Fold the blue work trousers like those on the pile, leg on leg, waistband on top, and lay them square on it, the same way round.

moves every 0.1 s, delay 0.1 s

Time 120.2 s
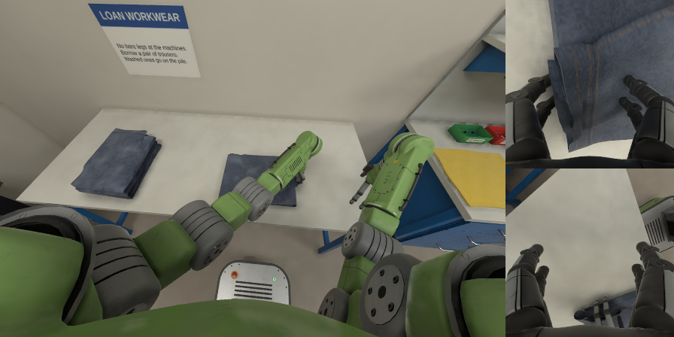C555 R613656334500600500443500418126t519426646i518574646m482575646r482426646e571611272 L544680362485599502401485508095t519556647i518444646m482444647r482556647e501613304

L494504499t500477499i500534498m500534498r500466498
L493504498500500502500t500469497i500545493m500544493r500456493
L494503498500500502500t500472495i500537490m500537490r500460490
L496503498i500520493m500520493r500472492
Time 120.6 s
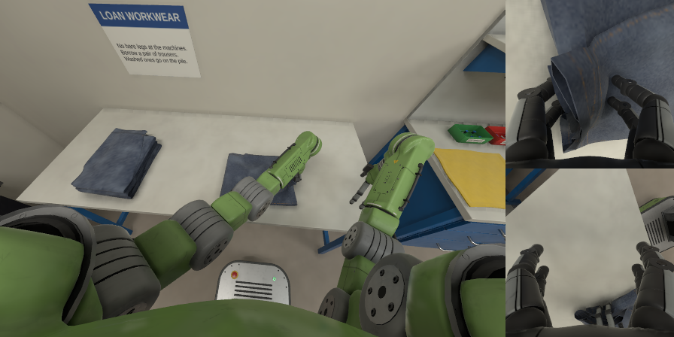C555 R613656334500600500443500418126t519426646i518574646m482575646r482426646e571611272 L542680362482598502402482508039t519533646i518478644m482477644r482530645e501613304

L497503498499500501500t500491497i500506498m500506498r500485495
L496503498499500501500t500504501i500490504m500491504r500501501
L496503498500501502500t500506502i500484505m500485505r500507502
L495503498500501502500t500514503i500477505m500478505r500517504
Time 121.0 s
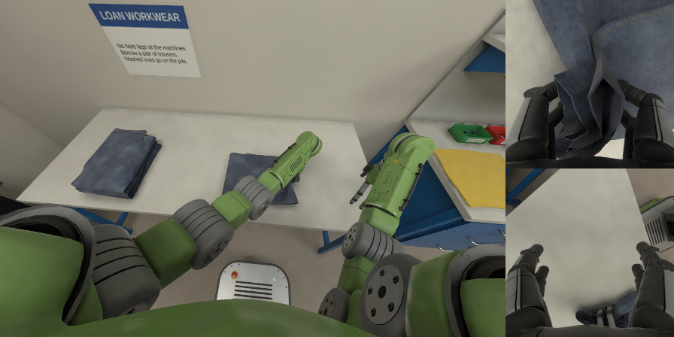C555 R613656334500600500443500418126t519426646i518574646m482575646r482426646e571611272 L541680362480598502402480508031t518527644i518480643m482480643r482524644e501612304

L494503498500500502500t500508503i500486503m500487503r500512503
L493502499t500510502i500487501m500488501r500514502
L492503499500500502500t500502501i500494500m500496500r500507501
L493503499500500503500r500505501
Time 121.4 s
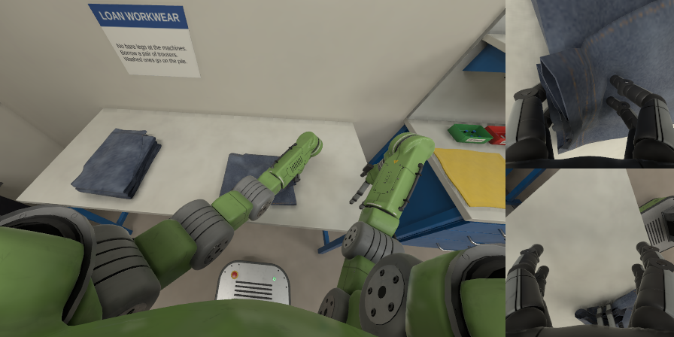C555 R613656334500600500443500418126t519426646i518574646m482575646r482426646e570611272 L540680362478597502403478508058t518537647i518464646m482463647r482536646e501612304

L493504498500500504500t500495500i500504500m500504500r500496500
L493504498500500504500i500505500
L492504498500500504500t500494500i500510501r500495500
L493504498500500504500t500495499i500505500m500505500r500495500
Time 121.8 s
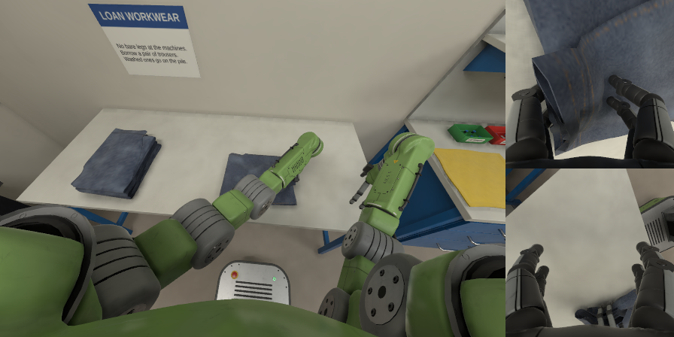C555 R613656334500600500443500418126t519426646i518574646m482575646r482426646e570611272 L538680363474596503404474508053t518533647i518464646m482464646r482534647e502611305

L493504498500499505500t500494499i500504500m500505500r500495500
L493503498500499506500t500495500i500505500r500495500
L493503498500500505500t500495500m500509501r500495500
L493504498500500504500t500495500m500509501r500495500
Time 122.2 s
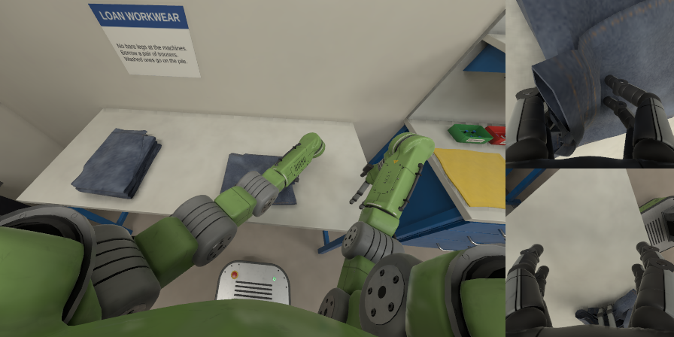C555 R613656334500600500443500418126t519426646i518574646m482575646r482426646e570611272 L537680363468595503406468507042t518527647i518469646m482468646r482529647e504608306

L492504498t500495500i500508501m500511501r500495500
L492503498t500495500i500509501m500505500r500495500
L492503498t500495500i500511501m500506500r500495500
Lt500495500i500505500m500506500r500495500
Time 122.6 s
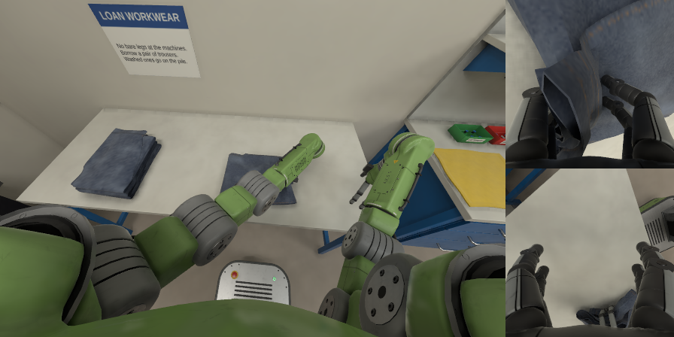C555 R613656334500600500443500418126t519426646i518574646m482575646r482426646e570611272 L535680363466594503406466507031t518523647i518476647m482476647r482524646e504607306

L495503498t500494500i500506500r500494500
L495503498i500507499m500507499
Lm500507499r500495500
Lt500499499i500502499m500507499r500494500
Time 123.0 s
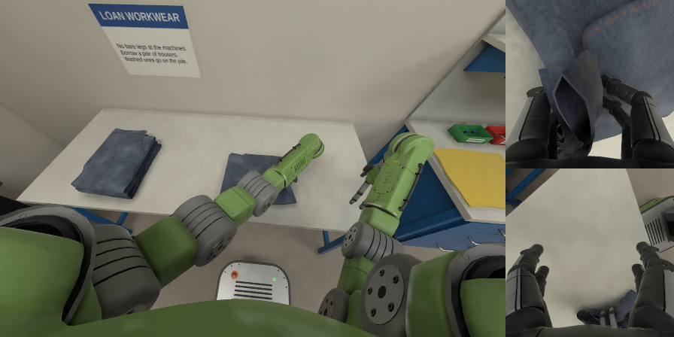C555 R613656334500600500443500418126t519426646i518574646m482575646r482426646e570611272 L535680363465594503407465507024t518519647i518479648m482479647r482521647e504608306

Lm500507499
L497504498t500498499i500503499m500503499r500498499
Lt500488496i500518494m500516493r500485494
Lt500478491i500531486m500530485r500472486
Lt500472487i500539479m500538479r500463480
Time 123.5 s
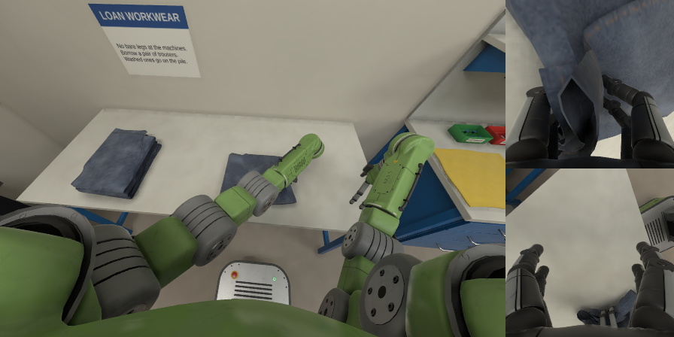C555 R613656334500600500443500418126t519426646i518574646m482575646r482426646e570611272 L535680363465594503407465507019t518518646i518483646m482484646r482519646e504608306

L497504498i500532482m500532482r500466482
Lm500528484
Lt500475488i500528484
L499504497
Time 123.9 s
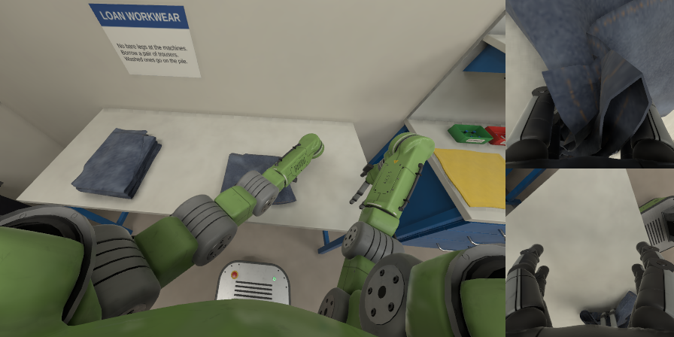C555 R613656334500600500443500418126t519426646i518574646m482575646r482426646e571611272 L534680363465594503407465507011t518516646i518489644m482490643r482517645e504608306

hold
hold
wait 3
L498501498499500498500
L497497498499500497500
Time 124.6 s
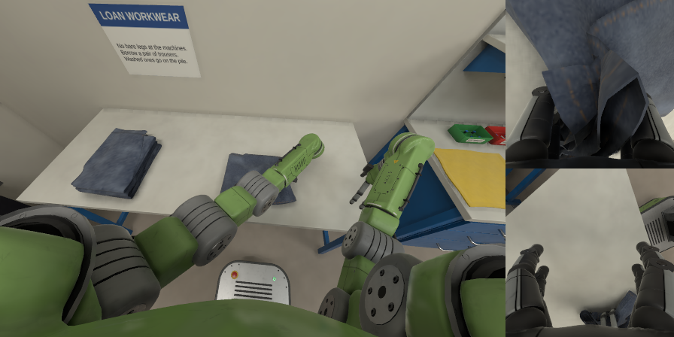C555 R613656334500600500443500418126t519426646i518574646m482575646r482426646e571611272 L535680363465594503407465507011t518516646i518489644m482490643r482517645e504608306

L496492498499500496500
L495488498500500495500m500528484
L495485498500500495500
L494483498500500496500
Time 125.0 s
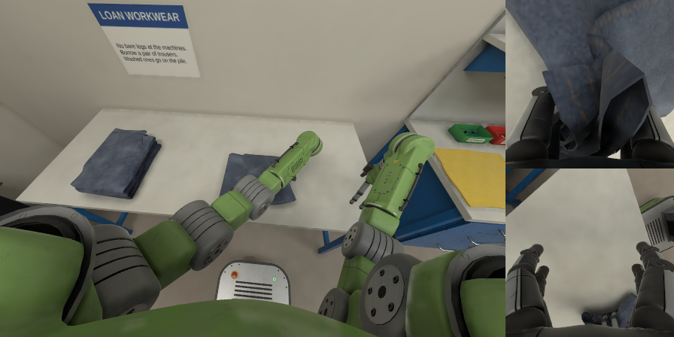C556 R613656334500600500443500418126t519426646i518574646m482575646r482426646e570611271 L533677362469595503405469508010t518515646i518489644m482490643r482516645e501612304

L495482499499500496500
L494483499499500496500
L494483500499500496500r500467482
L494483500500500496500
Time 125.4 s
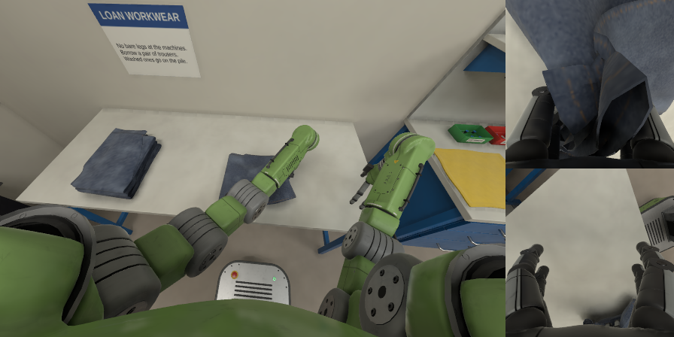C556 R613656334500600500443500418126t519426646i518574646m482575646r482426646e571611271 L532671362474597502404474508009t518515646i518489644m482490643r482516645e497615302

L494483500500500497500
L493484499499500497500
L492483499499500497500
L492484499500500497500
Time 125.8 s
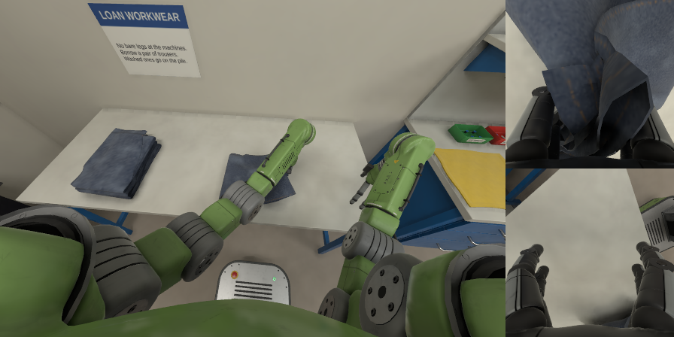C556 R613656334500600500443500418126t519426646i518574646m482575646r482426646e571611271 L530665362479598502403479509009t518515646i518489644m482490643r482516645e494615302

L492484500500500497500
L491484500500500497500
L490484500499500497500
L491486499499500497500
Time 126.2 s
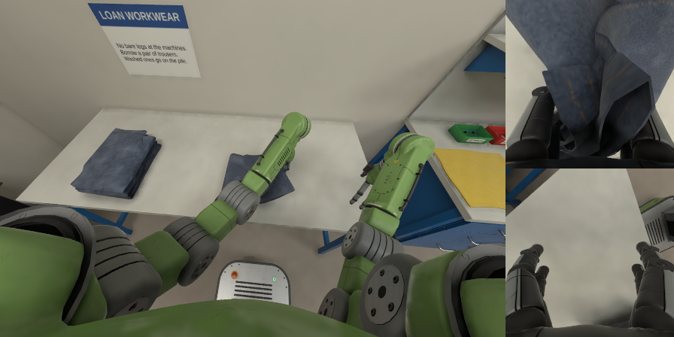C556 R613656333500600500443500418126t519426646i518574646m482575646r482426646e571611271 L527659363484599502402484509009t518515645i518489644m482490643r482516645e491615302

L492487499
L494490499500500498500
hold
L498497499
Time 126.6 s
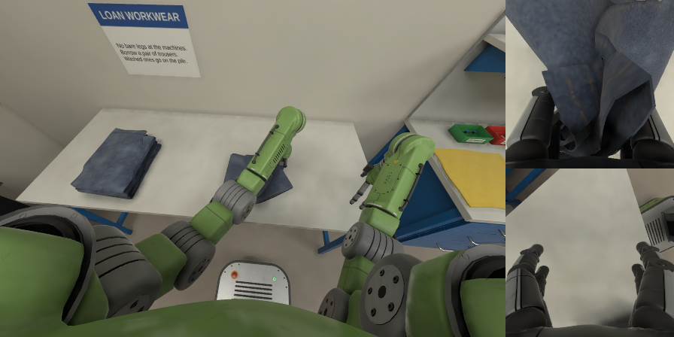C556 R613656333500600500443500418126t519426646i518574646m482575646r482426646e571611271 L524654363487599501401487509009t518515645i518489644m482490643r482516645e489613301

L499498499
Li500529484
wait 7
L496496499
L493494499500499498500
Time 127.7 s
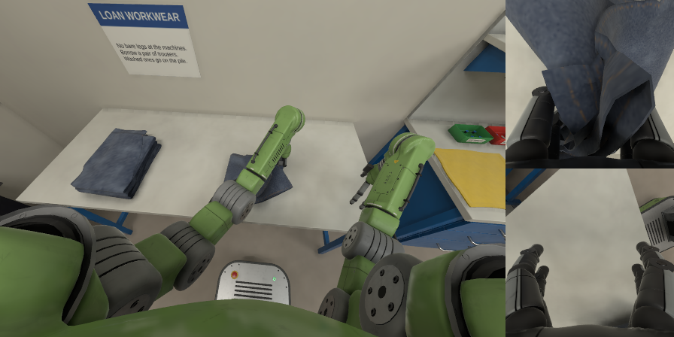C556 R613656333500600500443500418126t519426646i518574646m482575646r482426646e571611271 L523654363487599501401487509009t518515645i518489644m482490644r482516645e488613301

L488491500
L486489500499500497500
L484489501499500497500
L484489501500500497500
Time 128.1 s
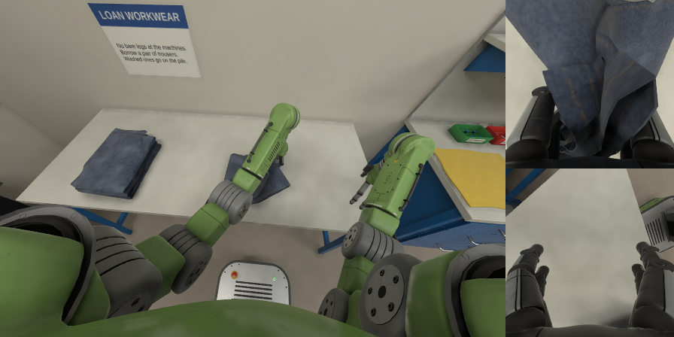C556 R613656333500600500443500418126t519426646i518574646m482575646r482426646e571611271 L520652363490599501401490509009t518515645i518489644m482490644r482516645e486613301

L484489501500500498500
L485489501499500498500
L485489500499500497500
L484489501500500497500
